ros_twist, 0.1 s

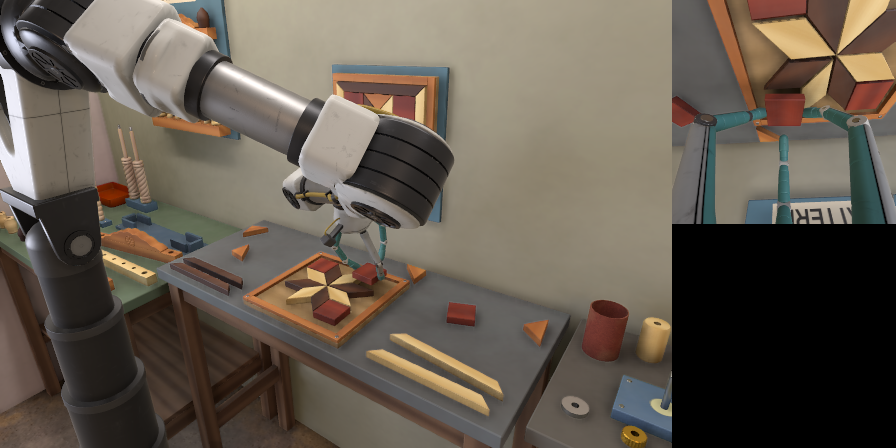R 507 -271 62, 43 0 -90, 50 83 24, 52, tips 0 -35 199, 31 20 200, -22 12 198. Base. Camera -253 -787 563, 71 58 -40, 62 -78 -4

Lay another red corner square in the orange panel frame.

twist: {linear: {x: 0.000, y: 0.000, z: 0.000}, angular: {x: 0.00, y: 0.00, z: 0.00}}
gripper: {position: 0.037}
thumb: {thumb_x: 0.000, thumb_y: 0.000, thumb_z: 0.000}
index: {index_x: 0.000, index_y: 0.000, index_z: 0.000}
middle: {middle_x: -0.014, middle_y: 0.013, middle_z: 0.001}
cmd_vel: {linear: {x: 0.000, y: 0.000}, angular: {z: 0.00}}
